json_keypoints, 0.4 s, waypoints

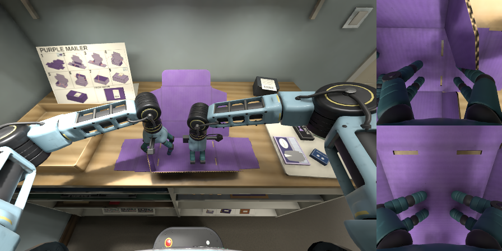R 421 -33 -2, 0 0 -100, -100 -2 0, 37, tips 19 -27 111, 19 27 111, -19 26 111, -19 -27 111. L 422 116 33, 0 0 -100, -2 100 0, 60, tips 18 38 131, 19 -38 131, -19 -38 131, -19 38 131. Base. Head 0 49. Camera 129 0 511, 66 0 -75, 0 -100 0
{"right": {"points": [420.2, -33.5, 117.7, 449.1, -32.7, -2.2, 392.1, -34.0, -2.4], "thumb": [18.6, -26.7, 111.0], "index": [18.6, 26.5, 110.8], "middle": [-18.6, 26.5, 110.9], "ring": [-18.6, -26.7, 111.0]}, "left": {"points": [422.8, 115.8, 153.5, 421.5, 156.1, 33.6, 423.0, 75.8, 33.4], "thumb": [18.3, 38.5, 131.4], "index": [18.6, -38.0, 131.3], "middle": [-18.6, -38.4, 131.5], "ring": [-18.6, 37.7, 131.3]}, "base": [0.0, 0.0, 0.000], "head": [0.000, 0.849]}

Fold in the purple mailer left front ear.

{"right": {"points": [419.6, -34.1, 107.2, 451.4, -33.6, -12.7, 388.5, -35.0, -12.8], "thumb": [18.6, -30.0, 112.7], "index": [18.6, 33.8, 114.5], "middle": [-18.6, 35.1, 115.4], "ring": [-18.6, -31.3, 113.6]}, "left": {"points": [422.5, 116.1, 149.9, 421.8, 155.9, 29.8, 423.2, 75.6, 30.0], "thumb": [18.3, 38.4, 131.4], "index": [18.6, -37.7, 131.6], "middle": [-18.6, -38.5, 131.5], "ring": [-18.6, 37.9, 131.3]}, "base": [0.1, 0.0, 0.000], "head": [-0.002, 0.847]}
